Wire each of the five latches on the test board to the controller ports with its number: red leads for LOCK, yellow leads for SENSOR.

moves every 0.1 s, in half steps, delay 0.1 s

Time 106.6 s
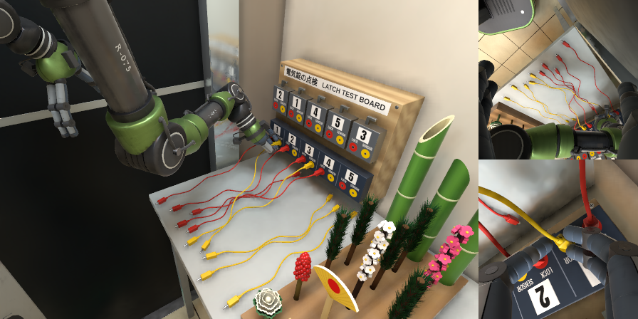C535 R530620446559567545478459589015t500484645i512515646m488516647e460568358 L415566392521597509521487597126t500575645i512426647m488426647e345571334

hold
hold
Ri500499500
hold
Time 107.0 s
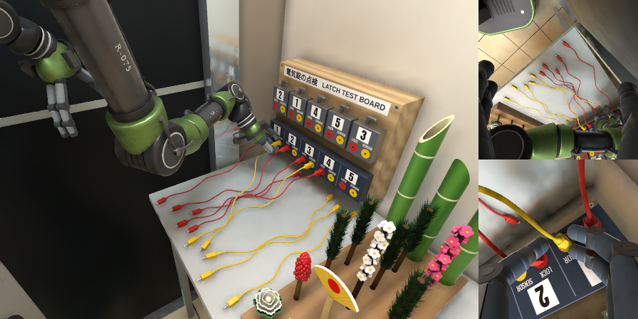C535 R530620446559567545478459589020t500481645i512518647m488518647e459568358 L415566391521597509521486597126t500575645i512426647m488426647e345571334

hold
R491494494
R483486487t500498500i500502500m500501500
R470474481
R463462475t500499500
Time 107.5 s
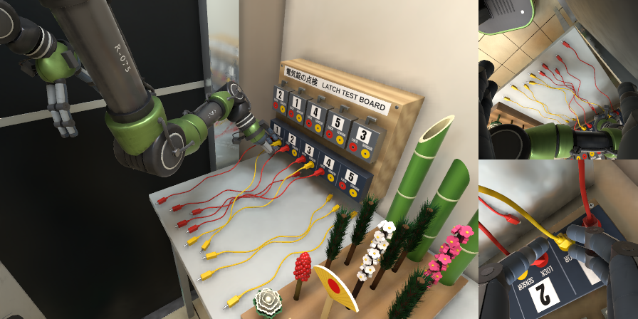C535 R529620445559567545478459589020t500481645i512518647m488518647e459568356 L415566391521597509521487597126t500575645i512426647m488426647e345571333

R462454458499498498500
R469454440497496497500
R490468408495494495500
R514484381491490494500
